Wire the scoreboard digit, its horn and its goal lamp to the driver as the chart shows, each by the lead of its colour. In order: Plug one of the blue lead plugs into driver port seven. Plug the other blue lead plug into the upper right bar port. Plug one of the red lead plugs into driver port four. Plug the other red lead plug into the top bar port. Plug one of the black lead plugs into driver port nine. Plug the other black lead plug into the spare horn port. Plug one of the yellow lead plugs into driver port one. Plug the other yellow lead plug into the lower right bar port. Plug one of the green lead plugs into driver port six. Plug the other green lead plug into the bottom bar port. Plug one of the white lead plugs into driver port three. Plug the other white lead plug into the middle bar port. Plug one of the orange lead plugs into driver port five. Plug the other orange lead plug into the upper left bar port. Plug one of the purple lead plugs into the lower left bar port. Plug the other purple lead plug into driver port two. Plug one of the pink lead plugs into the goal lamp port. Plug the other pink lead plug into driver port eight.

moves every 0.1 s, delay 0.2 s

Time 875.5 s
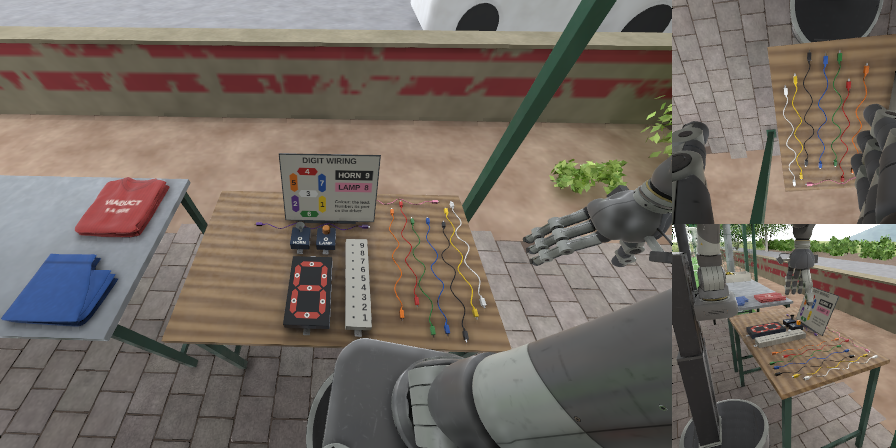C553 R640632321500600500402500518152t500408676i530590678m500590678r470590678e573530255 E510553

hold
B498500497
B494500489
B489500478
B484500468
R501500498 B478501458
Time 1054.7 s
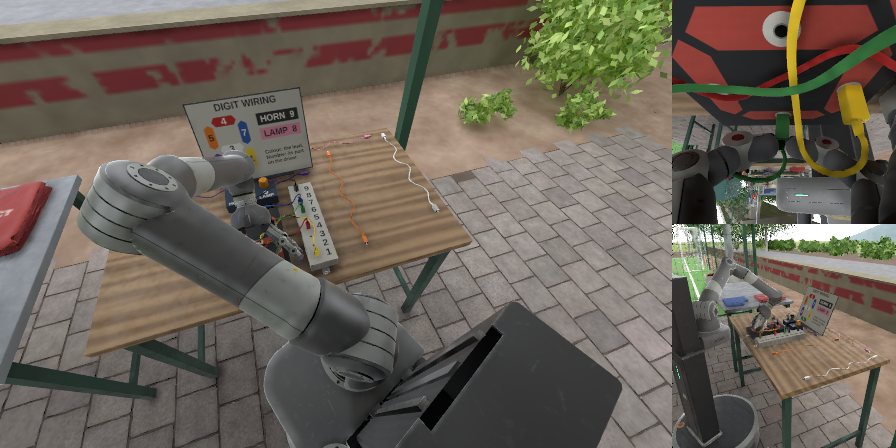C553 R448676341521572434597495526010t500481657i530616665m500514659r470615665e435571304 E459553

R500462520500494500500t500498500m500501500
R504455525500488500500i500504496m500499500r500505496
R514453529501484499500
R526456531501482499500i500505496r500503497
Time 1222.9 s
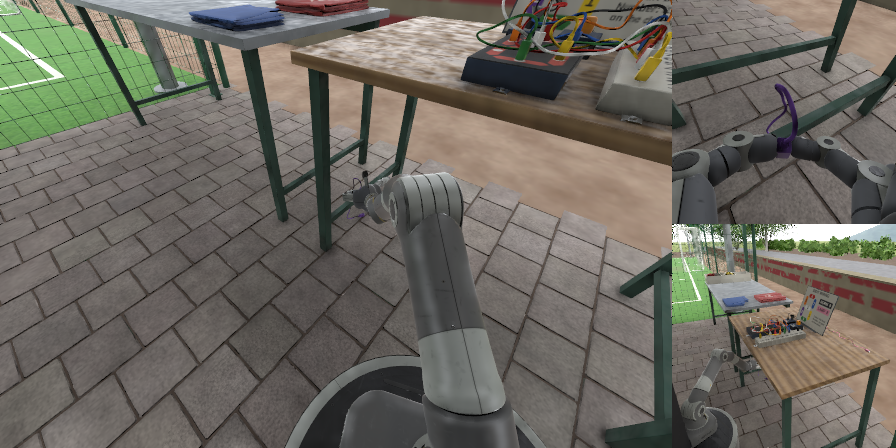C546 R527671460481543588597495524007t500483657i530625657m500514660r470619662e539574324 E517546

R500461505505499502500e505485490
R499460505505499502500e505486490
R498461505505499502500e505487490
R498461505505499501500e505488491
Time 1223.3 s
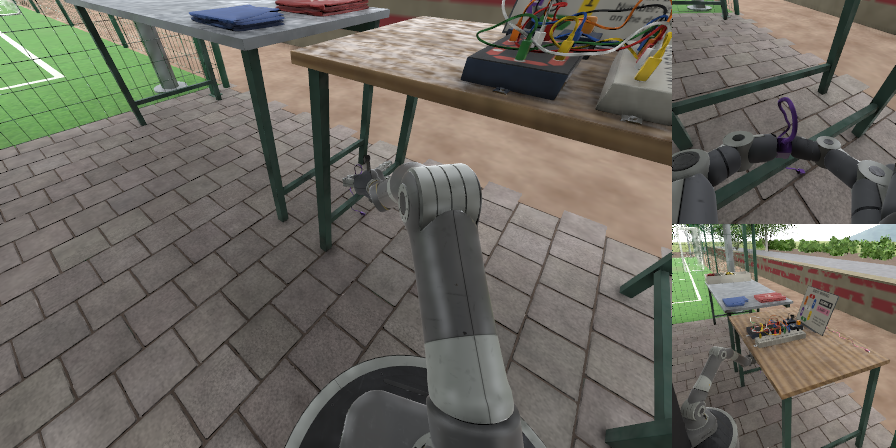C546 R526653462479536591597496525007t500483657i530625657m500514660r470619662e542567320 E517546

R499461505505499501500e504488491
R499461504505499502500e504489491
R499464504504499502500
R499467504504499502500
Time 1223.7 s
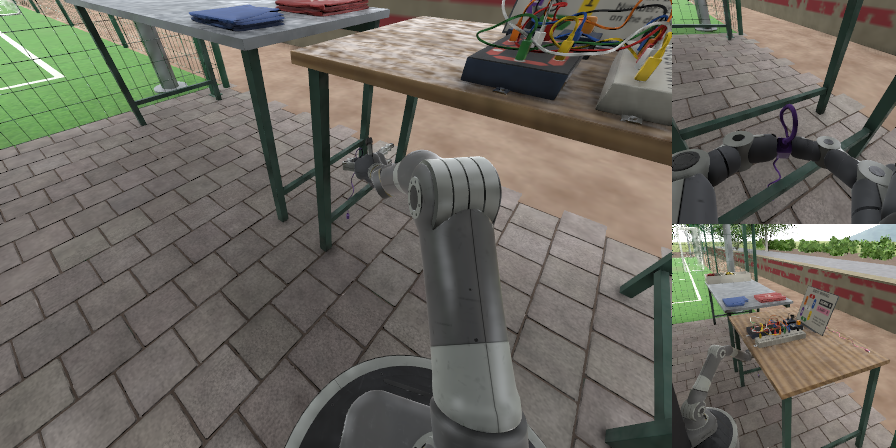C546 R525635464477529593597496526007t500483657i530625657m500514660r470619662e543562316 E517546

R499471504504499501500
R499475503503500501500
R500480503503500501500
R499485502
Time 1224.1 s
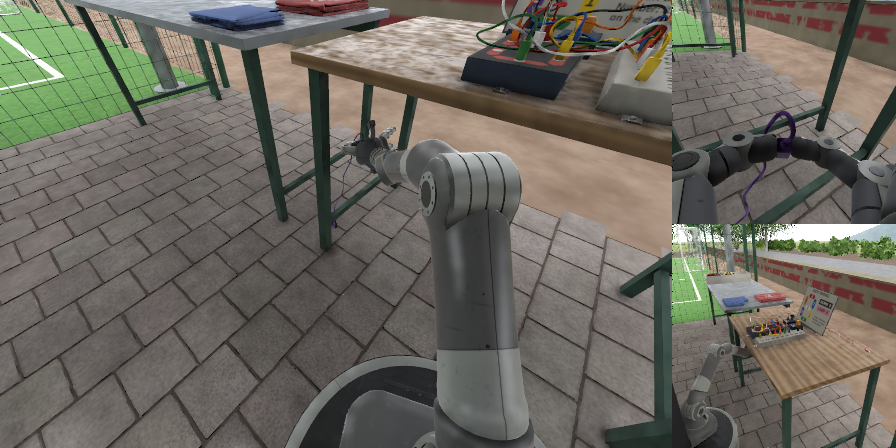C546 R525621466475523594596496527007t500483657i530625657m500514660r470619662e545559313 E517546

R499492501
hold
hold
hold
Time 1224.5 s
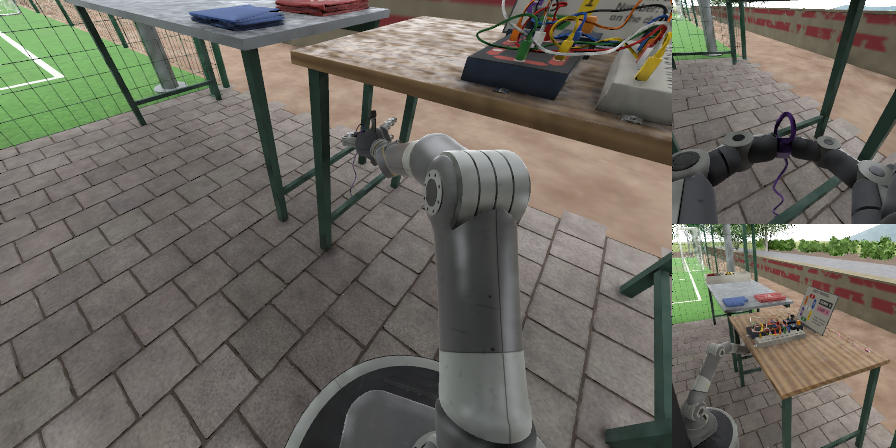C546 R525615467475521594596496527007t500483657i530625657m500514660r470619662e546558312 E517546

hold
hold
hold
hold
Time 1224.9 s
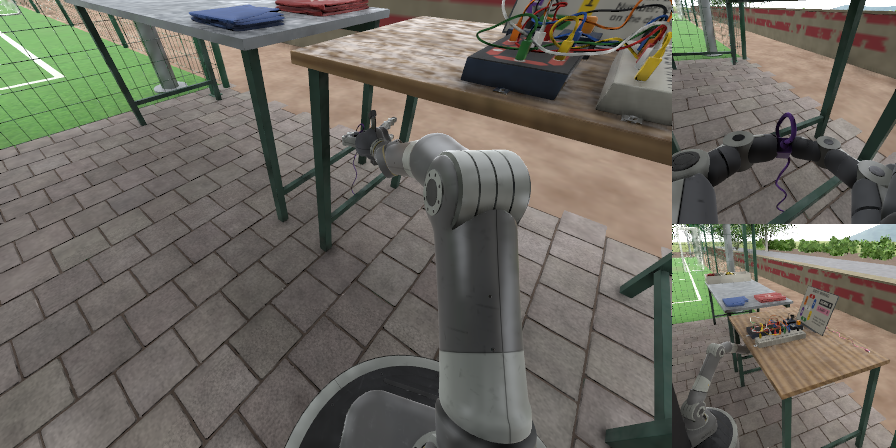C546 R525615467475521594596497527007t500483657i530625657m500514660r470619662e546558312 E517546

hold
hold
hold
hold
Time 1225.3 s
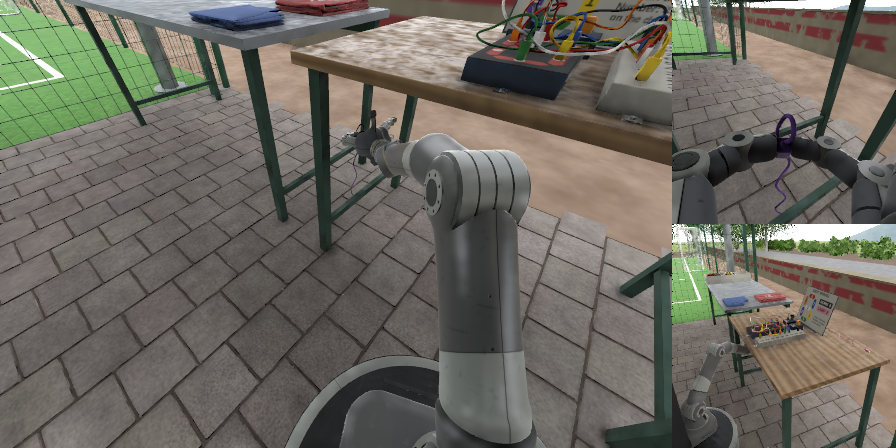C546 R525615467475521594596497527007t500483657i530625657m500514660r470619662e546558312 E517546

hold
hold
hold
hold
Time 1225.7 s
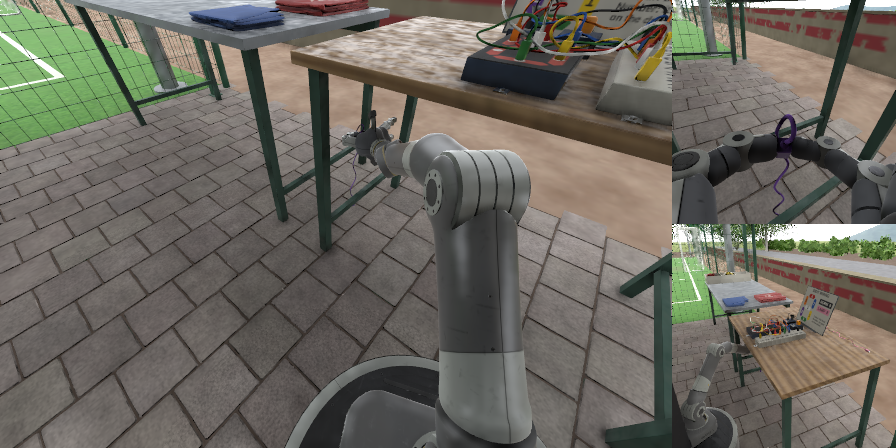C546 R524615467475521594596497527007t500483657i530625657m500514660r470619662e546558312 E517546

hold
hold
hold
hold
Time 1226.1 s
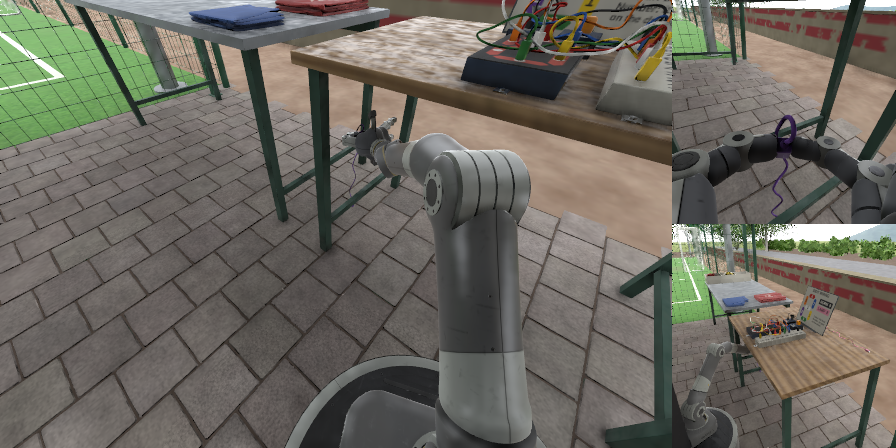C546 R524615467475521594596497527007t500483657i530625657m500514660r470619662e546558312 E517546

hold
hold
hold
hold
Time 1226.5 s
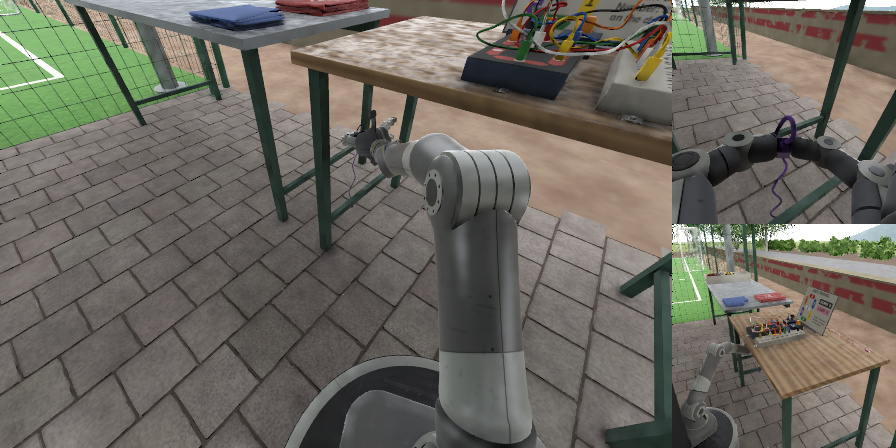C546 R524615467475521594596497527007t500483657i530625657m500514660r470619662e546558312 E517546

hold
hold
hold
hold
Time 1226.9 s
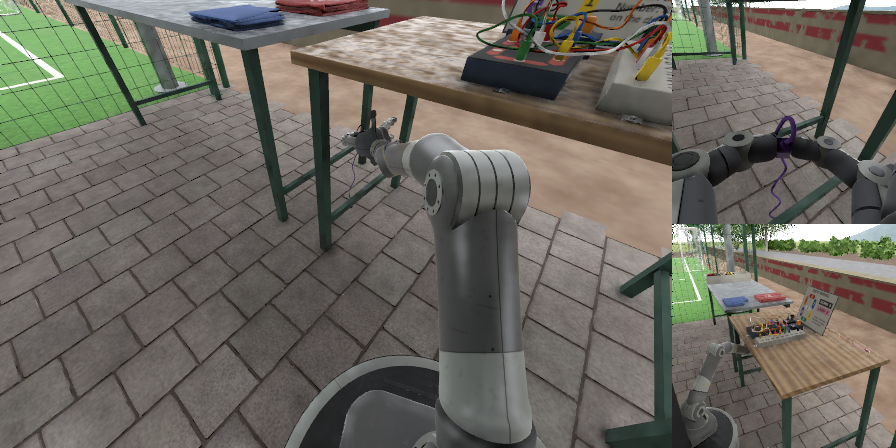C546 R524615467475521594596497527007t500483657i530625657m500514660r470619662e546558312 E517546

hold
hold
hold
hold
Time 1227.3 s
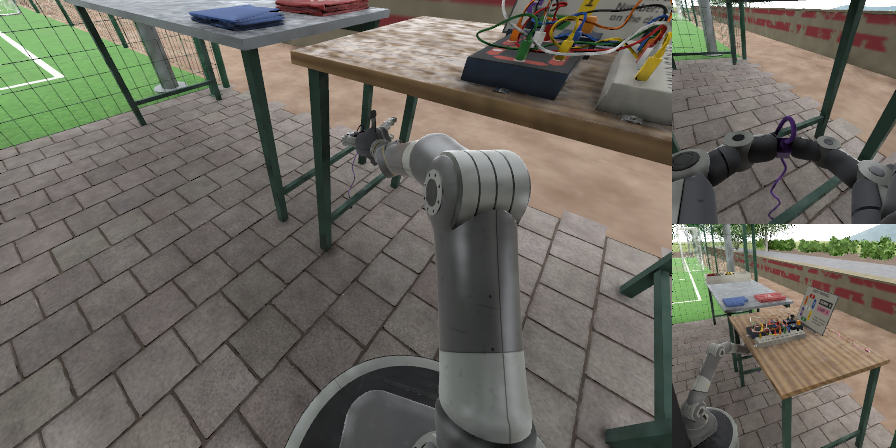C546 R524615467475521594596497527007t500483657i530625657m500514660r470619662e546558312 E517546

hold
hold
hold
hold
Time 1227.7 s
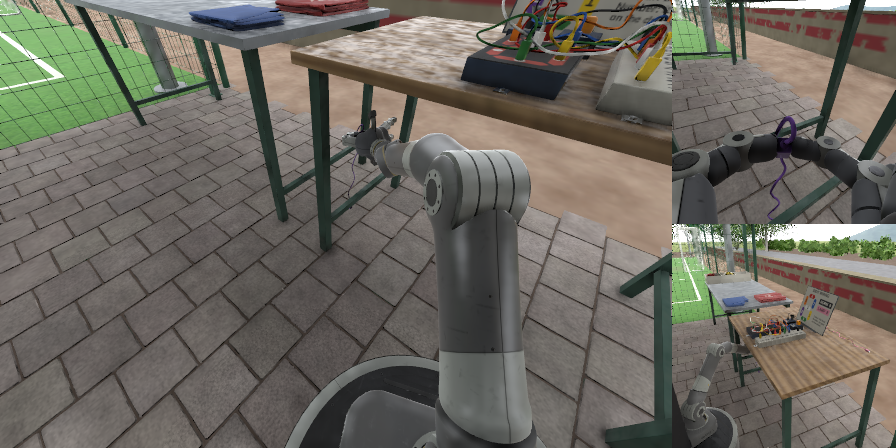C546 R524615467475521594596497527007t500483657i530625657m500514660r470619662e546558312 E517546

hold
hold
hold
R499498504502500501500
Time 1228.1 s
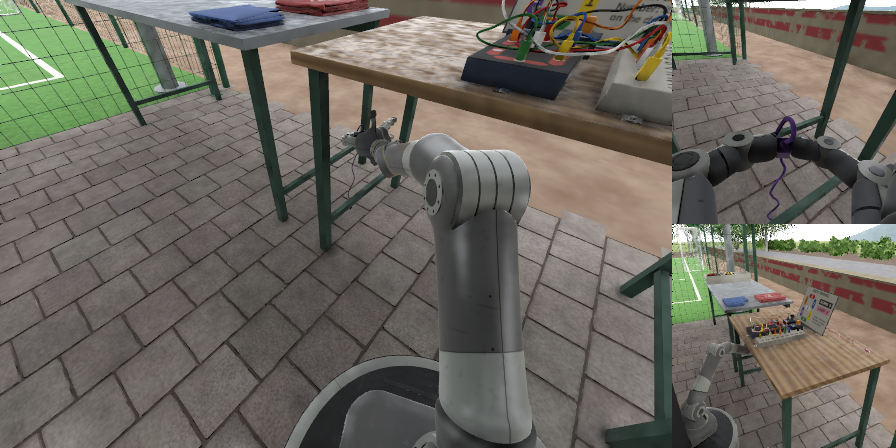C546 R524615467475521594596497527007t500483657i530625657m500514660r470619662e546558312 E517546

R497495508504500501500
R495493510506500501500
R494489510507500502500
R496486510508500502500e494508507
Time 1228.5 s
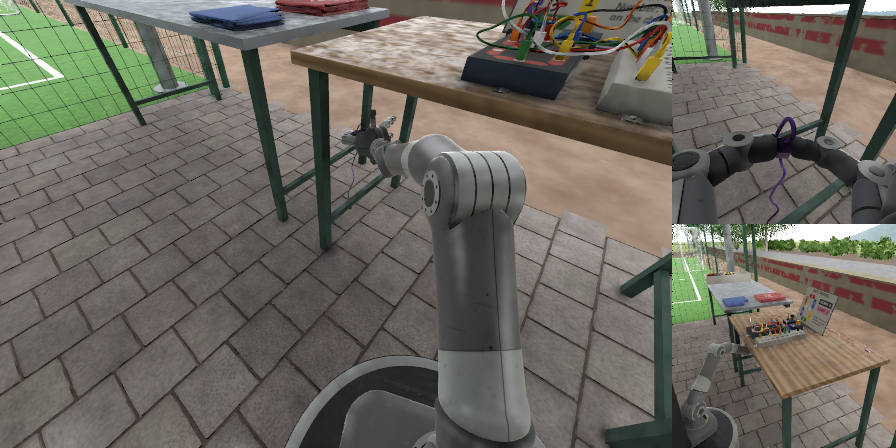C546 R524614469474517595596496527007t500483657i530625657m500514660r470619662e545560314 E517546

R497483509508500502500e494507506
R496482507508499503500e497506505
R497480506509499503500
R499482505508500502500
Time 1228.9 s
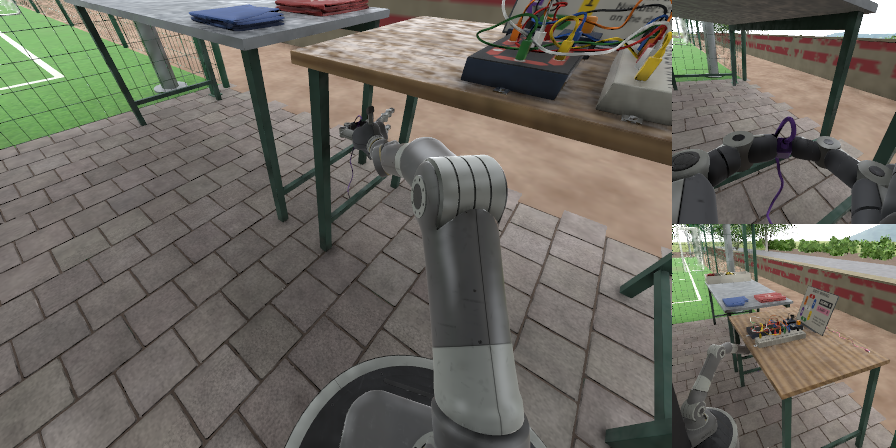C546 R521607473473505596596496527007t500483657i530625657m500514660r470619662e543563317 E517546

R499483503508500502500
R499483502507500502500
R499485501506500502500
R499486501505500502500
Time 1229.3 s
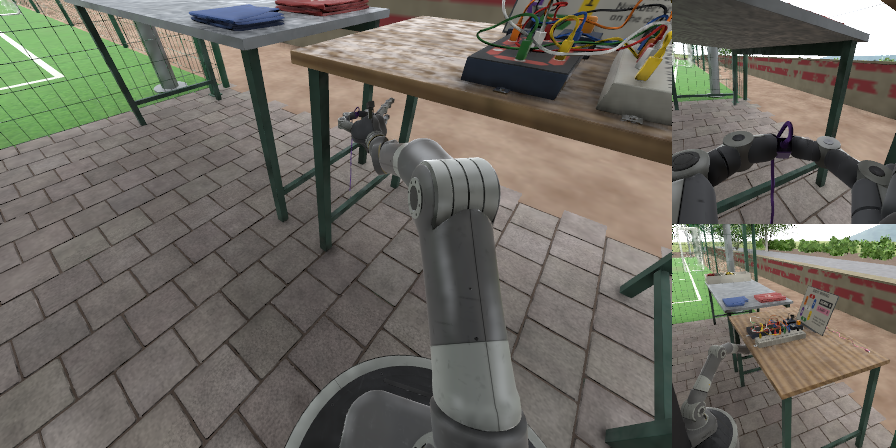C546 R521600475473493596596496527007t500483657i530625657m500514660r470619662e543565318 E517546

R500489501504500501500
hold
R499494499
hold
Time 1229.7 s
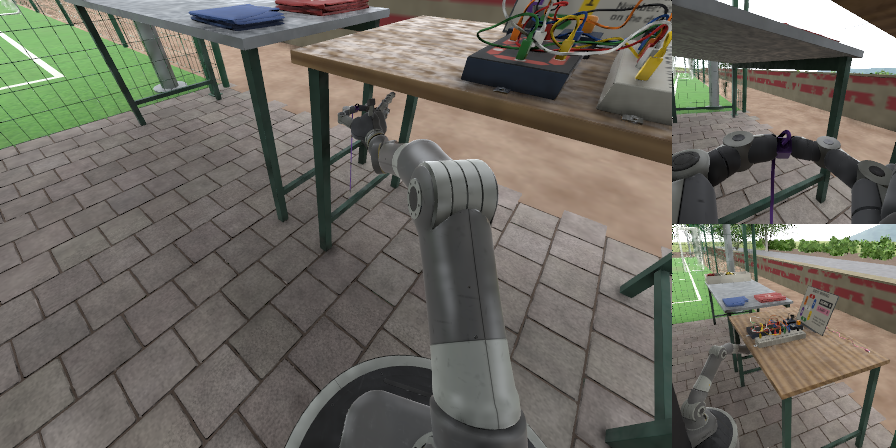C546 R521596476473487595596496526007t500483657i530625657m500514660r470619662e543566319 E517546

hold
R500502500499499500500
R500509500497499500500
R500518500495499500500
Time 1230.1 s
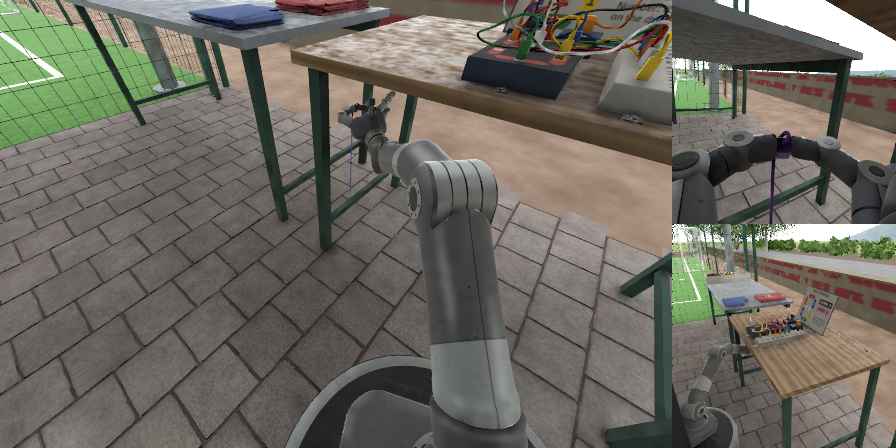C546 R520596476473486595596496527007t500483657i530625657m500514660r470619662e544566319 E517546

R499527501494499499500
R499533502493499498500
R498533503492498498500e498508506
R498533504492498498500
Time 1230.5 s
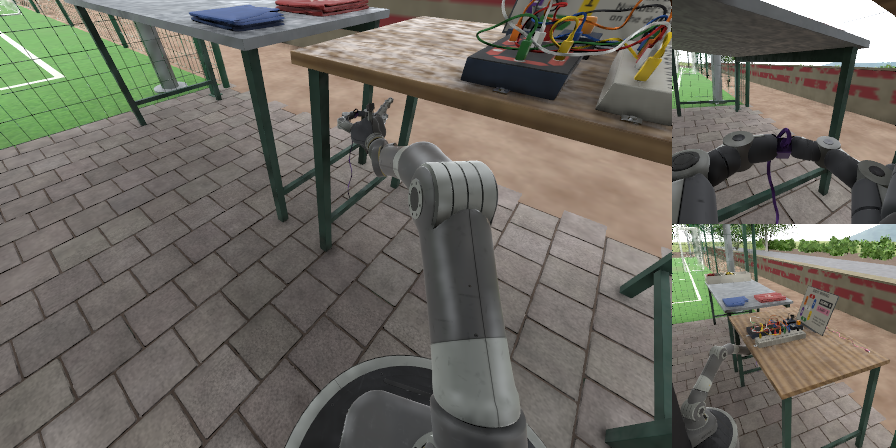C546 R520605476471493596596497529007t500483657i530625657m500514660r470619662e544568321 E517546

R496533504492498497500
R495531505493498497500
R493530507493499498500
R492529509492499498500
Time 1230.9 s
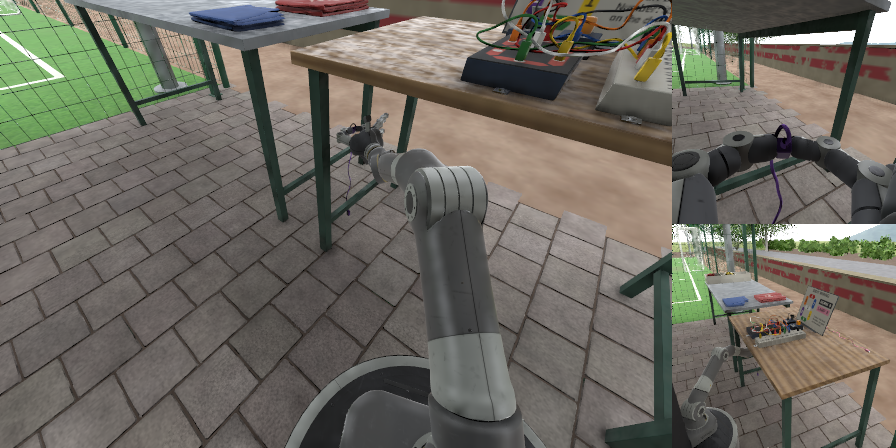C546 R518620478468506595595497532007t500483657i530625657m500514660r470619662e544573324 E517546

R489526511493498497500
R488522513493498497500
R487518514494498498500e497521509
R488512513495499498500
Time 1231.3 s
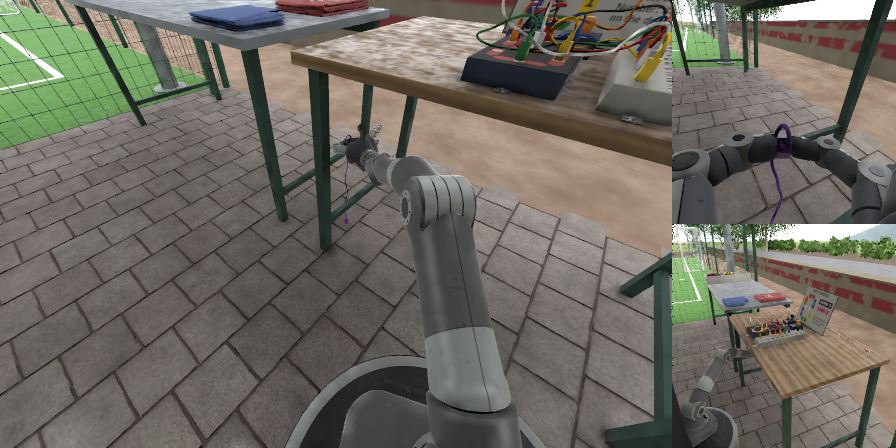C546 R514633483466517593594497535007t500483657i530625657m500514660r470619662e544582329 E517546

R487508512495499498500
R489503511497499499500
R493502508498500499500
R496500504
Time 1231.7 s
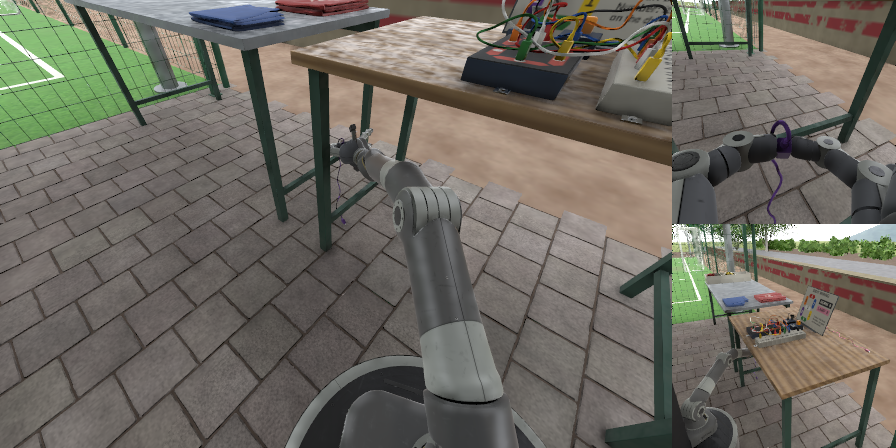C546 R508637489465525590593497537007t500483657i530625657m500514660r470619662e544590333 E517546

hold
hold
R500500500
R500499500
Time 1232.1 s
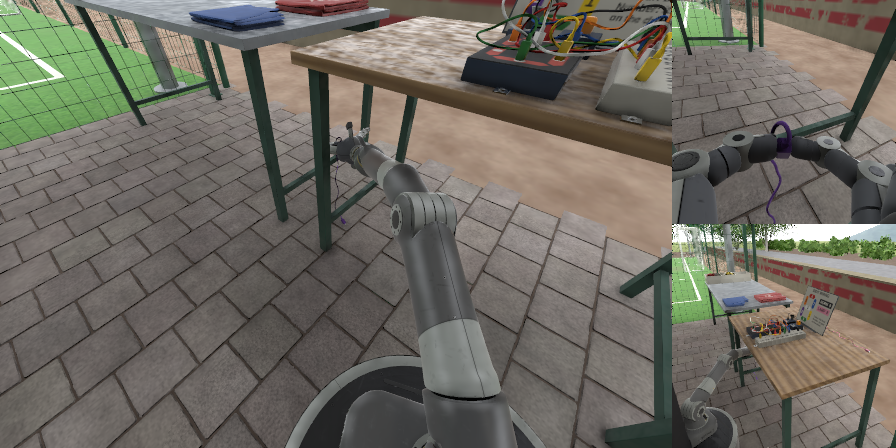C546 R507638490465527590593497537007t500483657i530625657m500514660r470619662e543592334 E517546

R500492500501500501500
R500484500504500501500
R501477500506499502500
R500472501506499503500
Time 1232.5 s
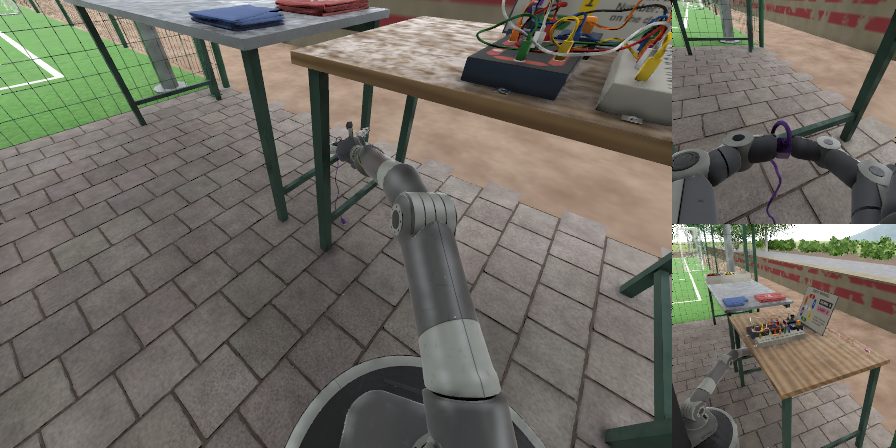C546 R507635490465525590593497537007t500483657i530625657m500514660r470619662e543591333 E517546

R501467501507500503500
R500467500508500503500
R500466501509500503500
R500465501509500504500
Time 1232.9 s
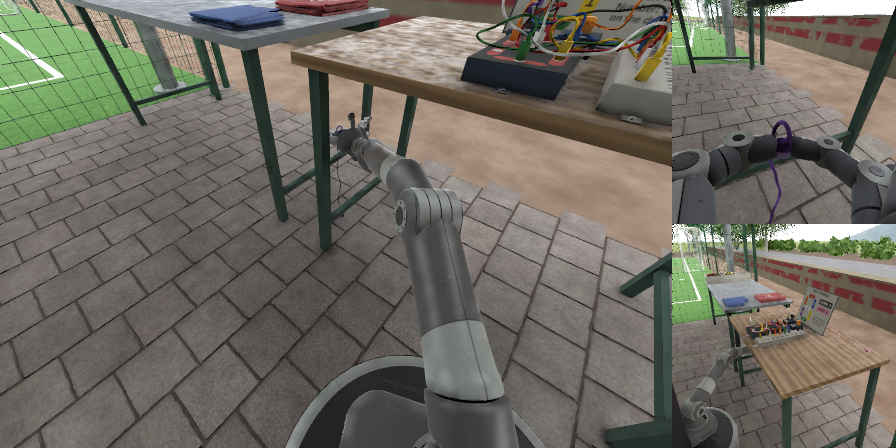C546 R507623491464514592593497537007t500483657i530625657m500514660r470619662e544587332 E517546

R500466501509499504500
R501467501508499503500
R501468500508500503500
R500470500508500503500
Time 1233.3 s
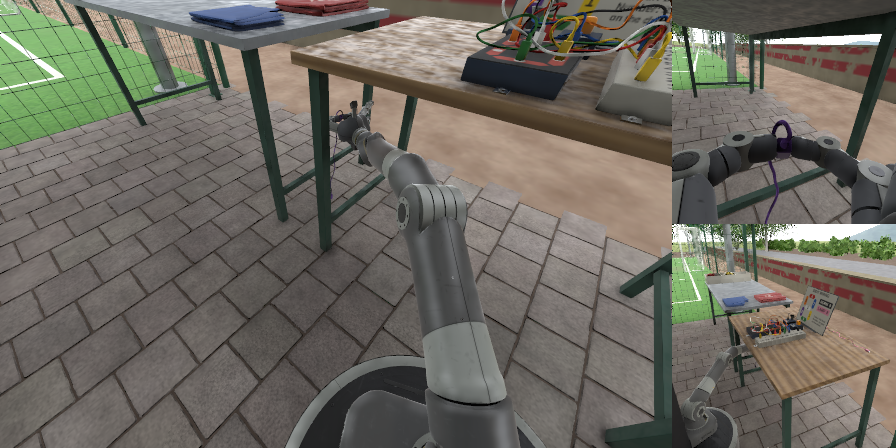C546 R507607491463500593593497537007t500483657i530625657m500514660r470619662e545585331 E517546

R500475500506500503500e497499500
R501479500505500502500
R500482500505500502500
R500488501504500502500
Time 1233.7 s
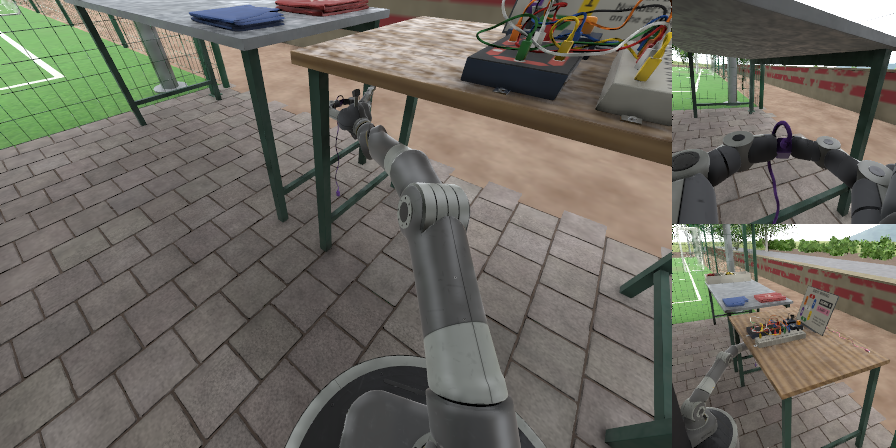C546 R507594491463489592593497537007t500483657i530625657m500514660r470619662e544584331 E517546

R499493500
hold
hold
hold
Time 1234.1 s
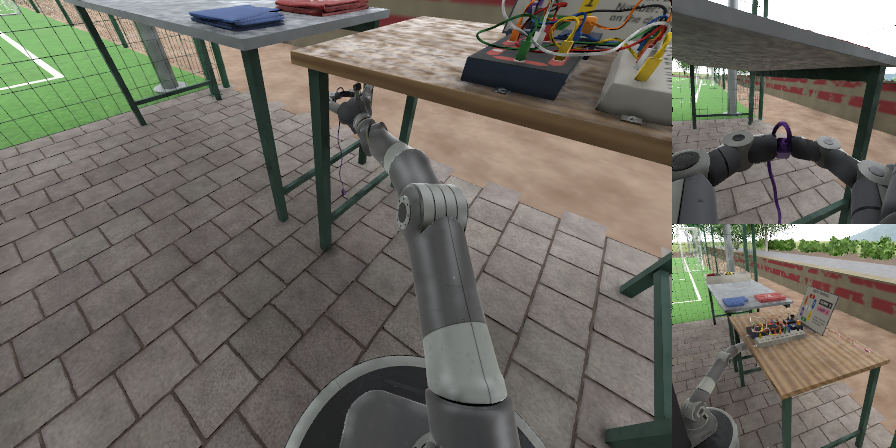C546 R507589491463484592593497537007t500483657i530625657m500514660r470619662e544585331 E517546

hold
hold
hold
hold
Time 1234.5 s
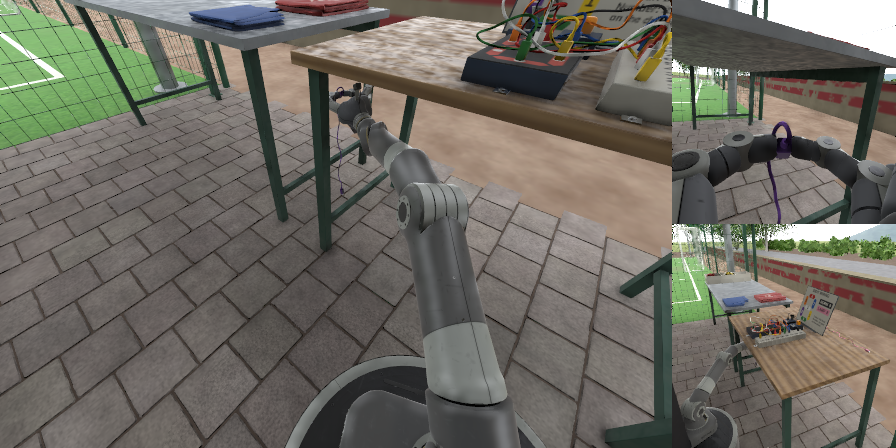C546 R507590491463484592593497537007t500483657i530625657m500514660r470619662e544585331 E517546

hold
hold
hold
hold
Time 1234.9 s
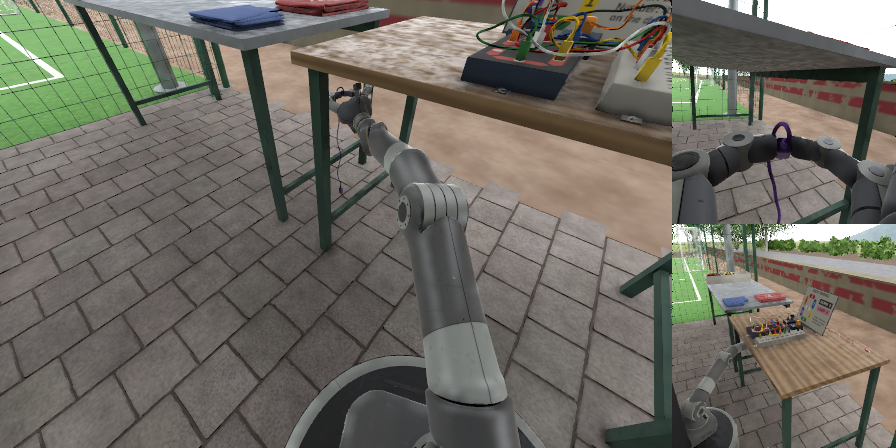C546 R507590491463484592593497537007t500483657i530625657m500514660r470619662e544585331 E517546

hold
hold
hold
hold
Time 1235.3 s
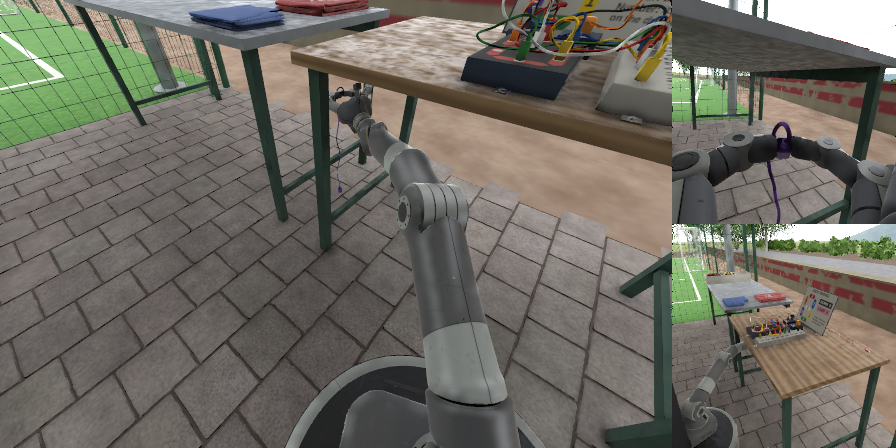C546 R507590491463484592593497537007t500483657i530625657m500514660r470619662e544585331 E517546

hold
hold
hold
hold
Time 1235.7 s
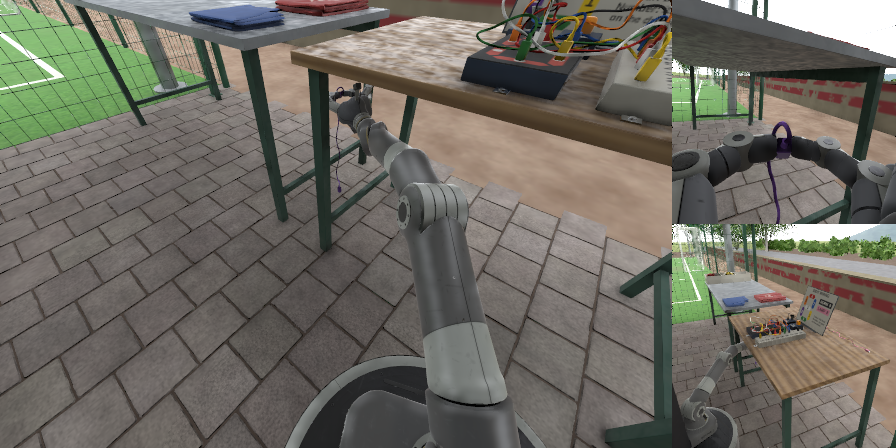C546 R507590491463484592593497537007t500483657i530625657m500514660r470619662e544585331 E517546

hold
hold
hold
hold
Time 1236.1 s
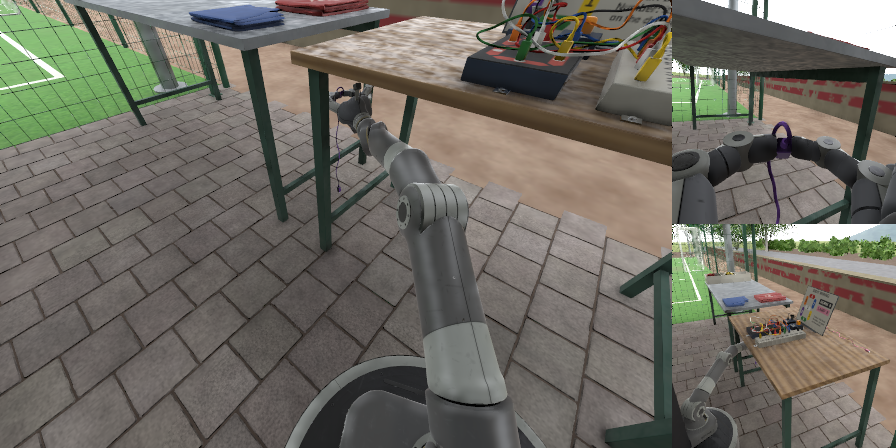C546 R507590491463484592593497537007t500483657i530625657m500514660r470619662e544585331 E517546

hold
hold
hold
hold
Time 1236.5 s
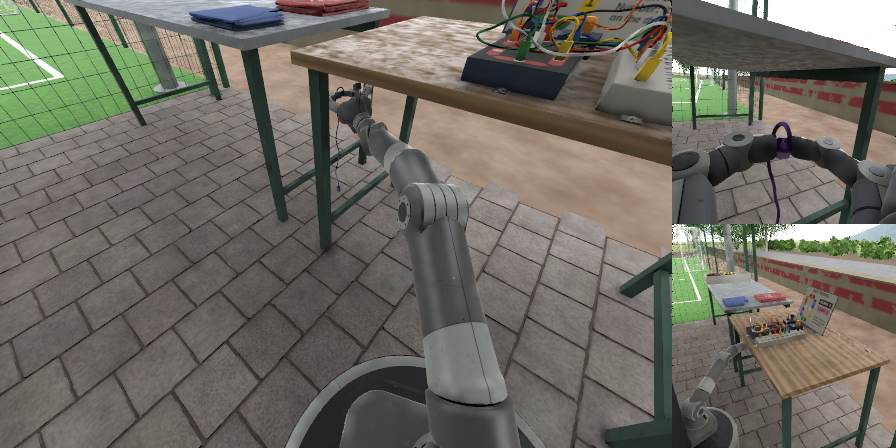C546 R507590491463484592593497537007t500483657i530625657m500514660r470619662e544585331 E517546

hold
hold
hold
hold
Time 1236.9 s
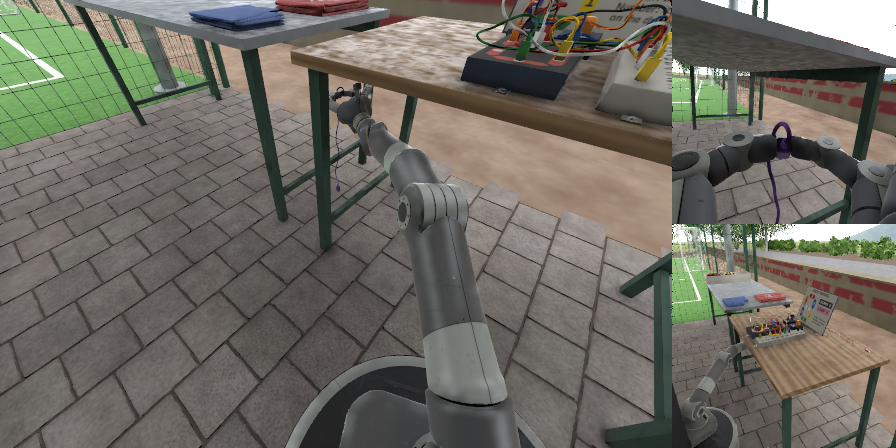C546 R507590491463484592593497537007t500483657i530625657m500514660r470619662e544585331 E517546

hold
hold
R508500492
R515500484
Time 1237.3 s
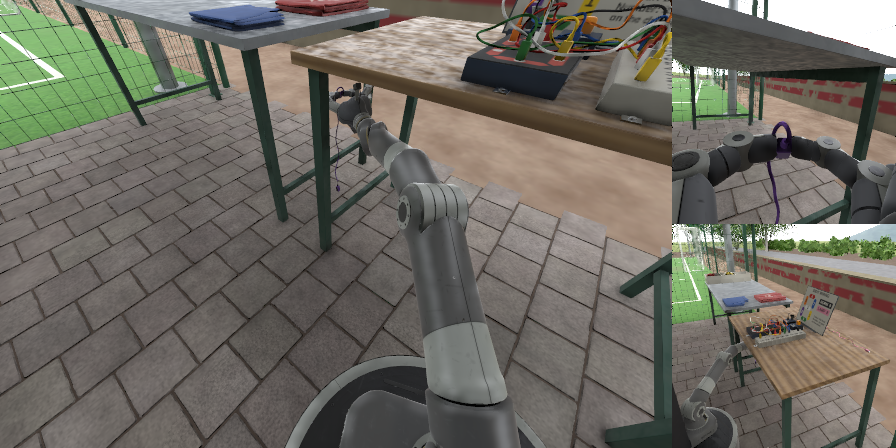C546 R507590491463484592593497537007t500483657i530625657m500514660r470619662e544585331 E517546

R522499477
R525502472
R530501468
R530502465e516469476
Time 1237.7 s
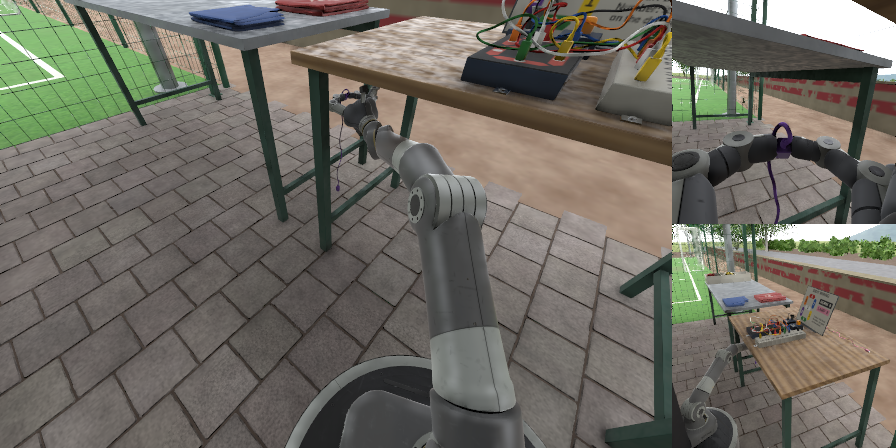C546 R515590483464484592593497536007t500483657i530625657m500514660r470619662e551572324 E517546

R530502464e514471475
R529503463e515475476
R528505462e515477476
R526507461e513479476
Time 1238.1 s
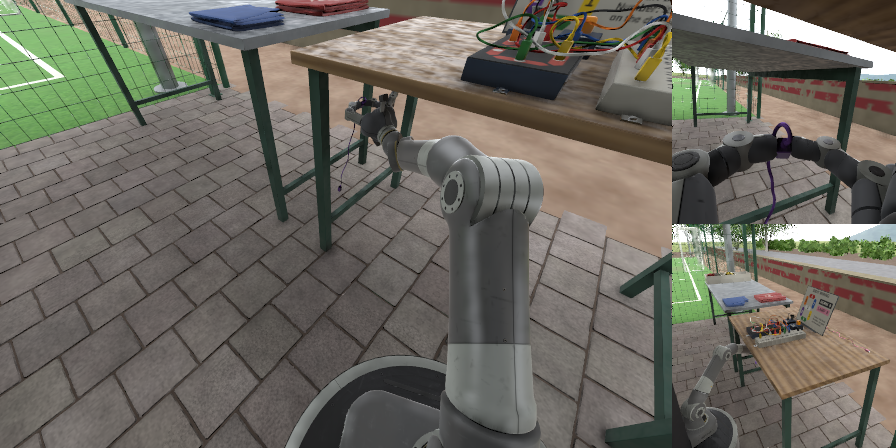C546 R528591467464484592593497536007t500483657i530625657m500514660r470619662e557559313 E517546

R522509460e510481477
R517512459
R510515458498499499500
R505518457496498498500
